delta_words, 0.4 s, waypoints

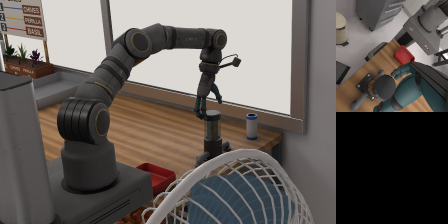R 99 578 1531, 23 94 24, -66 34 -67, 73, tips 13 -3 104, 18 81 106, 4 83 105. Base. Camera 1528, -2 35 93, 100 7 0

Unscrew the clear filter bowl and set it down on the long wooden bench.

R down 26 near 1 tipaway 0 close 14t500514501i500493500m500495500 B500500500
